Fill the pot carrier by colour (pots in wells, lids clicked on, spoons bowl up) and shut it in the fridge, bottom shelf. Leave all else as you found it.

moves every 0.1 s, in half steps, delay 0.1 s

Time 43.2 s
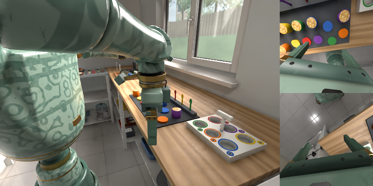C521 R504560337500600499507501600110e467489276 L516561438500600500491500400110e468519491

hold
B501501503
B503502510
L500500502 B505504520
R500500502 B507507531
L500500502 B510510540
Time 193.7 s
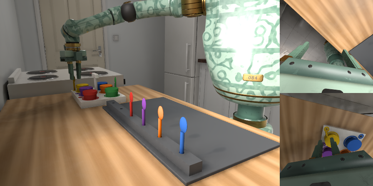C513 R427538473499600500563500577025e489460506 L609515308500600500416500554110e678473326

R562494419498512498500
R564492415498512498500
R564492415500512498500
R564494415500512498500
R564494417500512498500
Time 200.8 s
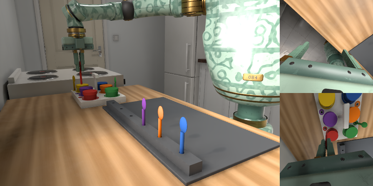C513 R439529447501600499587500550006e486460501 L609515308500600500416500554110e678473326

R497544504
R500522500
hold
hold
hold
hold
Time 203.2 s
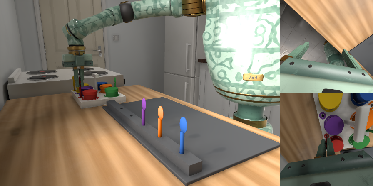C513 R438542448500600499587500550006e485462499 L609515308500600500416500554110e678473326

R500518502502500500510
R500510500
hold
R502500500
R502496500
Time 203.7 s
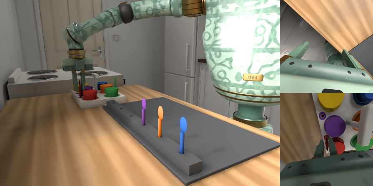C513 R438545448500600500587500550016e484463497 L609515308500600500416500554110e678473326

R502484500
R503470496
R512456486
R525450472500502500509
R543464446
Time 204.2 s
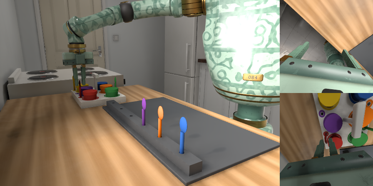C513 R440537445500600500587500549021e485461499 L609515308500600500416500554110e678473326

R559482426
R566494418
R568496416500502498500e482498463
R568496416
R566494416498502500500
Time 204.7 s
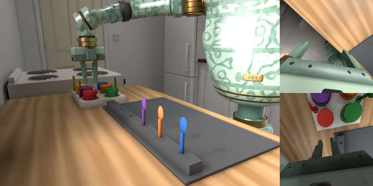C513 R458534423499600500588500548025e482461490 L609515308500600500416500554110e678473326

R568496418
R568494418500502498500
R568496416
R569496414
R568494418500502500500e493494420
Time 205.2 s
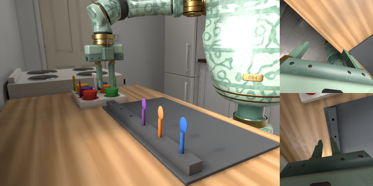C513 R474533403500600501588500547025e478462476 L609515308500600500416500554110e678473326

R568494418e497492416
R568494416498502500500e502494413
R566496418
R563494421
R561494427500502498500
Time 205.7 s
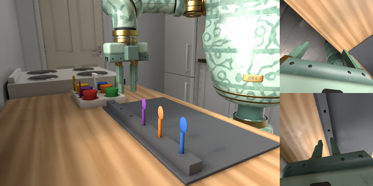C513 R494532379499600500589500545025e479461448 L609515308500600500416500554110e678473326

R545496447
R527496468
R512498486
hold
hold
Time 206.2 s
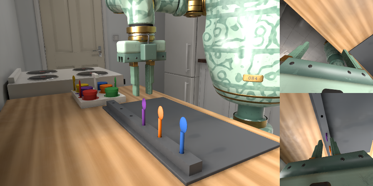C513 R501531370500600501589500545025e482461439 L609515308500600500416500554110e678473326

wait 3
R501500504
hold
R500500502
hold
hold
R500508498
